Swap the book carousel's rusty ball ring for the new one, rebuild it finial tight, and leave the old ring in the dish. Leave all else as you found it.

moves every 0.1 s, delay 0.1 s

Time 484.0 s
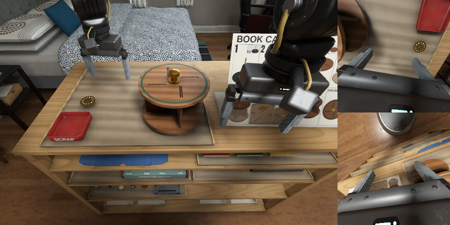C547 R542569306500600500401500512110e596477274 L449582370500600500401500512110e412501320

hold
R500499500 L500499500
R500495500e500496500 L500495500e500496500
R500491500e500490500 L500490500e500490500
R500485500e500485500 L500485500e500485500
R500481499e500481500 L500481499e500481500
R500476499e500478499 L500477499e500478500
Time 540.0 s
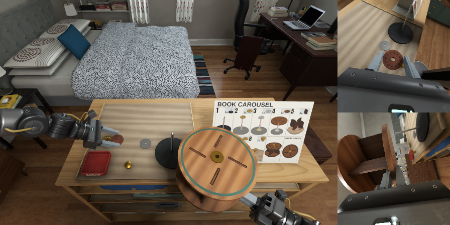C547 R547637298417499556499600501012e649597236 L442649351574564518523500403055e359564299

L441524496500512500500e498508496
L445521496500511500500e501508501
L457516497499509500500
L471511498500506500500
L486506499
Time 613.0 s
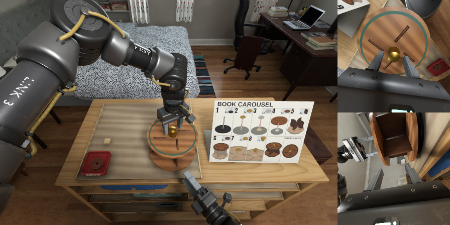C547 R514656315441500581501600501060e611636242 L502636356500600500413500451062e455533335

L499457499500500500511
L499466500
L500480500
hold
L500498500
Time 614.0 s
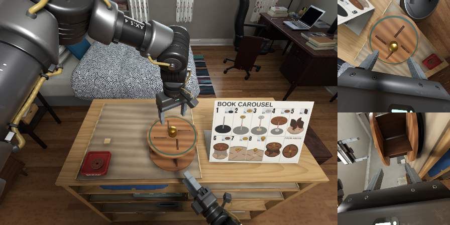C547 R514656315441500581501600501060e611636242 L502620356500600500413500451080e452521332

hold
hold
hold
hold
hold
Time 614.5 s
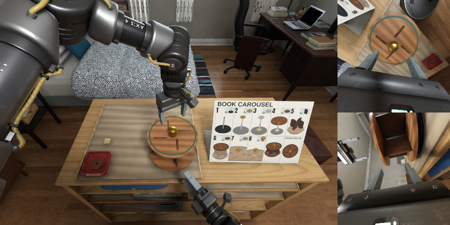C547 R514656315441500581501600501060e611636242 L502621356500600500413500451080e452521332

hold
hold
hold
hold
hold
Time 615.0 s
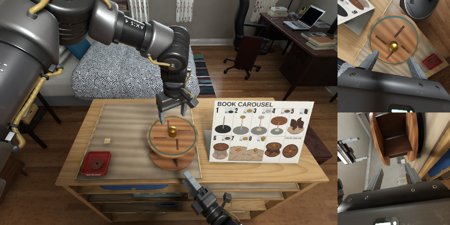C547 R514656315441500581501600501060e611636242 L502620356500600500413500451080e452521332

done
